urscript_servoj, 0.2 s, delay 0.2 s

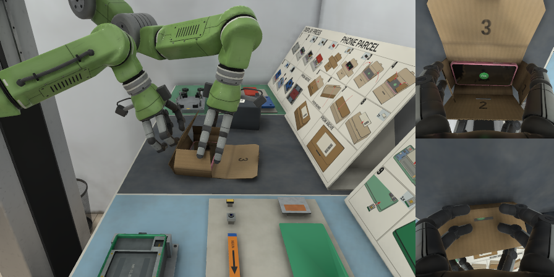R joints -45 -25 14 119 140 99 101, 351 10 868, 42 17 -89, -7 98 16, 43, tips 18 -29 130, 18 30 131, -18 29 131, -18 -29 130. L joints -24 1 47 50 131 141 -119, 451 8 871, -21 0 -98, 0 -100 0, 126, tips 19 78 144, 18 -78 144, -18 -79 144, -18 92 135. Torso joints 772. Base. Camera 549 -586 1160, -17 89 -42, 98 18 -2
servoj([-0.7832, -0.4443, 0.2481, 2.0721, 2.4372, 1.7289, 1.7708]) # right
rq_move(168) # right
set_thumb([0.018, -0.029, 0.130]) # right
set_index([0.018, 0.030, 0.131]) # right
set_middle([-0.018, 0.029, 0.131]) # right
set_ring([-0.018, -0.029, 0.130]) # right
servoj([-0.4197, 0.0229, 0.8284, 0.8736, 2.2786, 2.4621, -2.0795]) # left
rq_move(0) # left
set_thumb([0.019, 0.078, 0.144]) # left
set_index([0.018, -0.078, 0.144]) # left
set_middle([-0.018, -0.079, 0.144]) # left
set_ring([-0.018, 0.092, 0.135]) # left
set_torso([0.772])
set_base([0.000, 0.000, 0.0000])

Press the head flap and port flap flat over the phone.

servoj([-0.7821, -0.4442, 0.2482, 2.0720, 2.4383, 1.7291, 1.7696]) # right
set_index([0.018, 0.029, 0.131]) # right
set_middle([-0.018, 0.030, 0.131]) # right
set_ring([-0.018, -0.029, 0.131]) # right
rq_move(15) # left
set_thumb([0.019, 0.070, 0.147]) # left
set_index([0.018, -0.064, 0.147]) # left
set_middle([-0.018, -0.064, 0.146]) # left
set_ring([-0.018, 0.094, 0.134]) # left
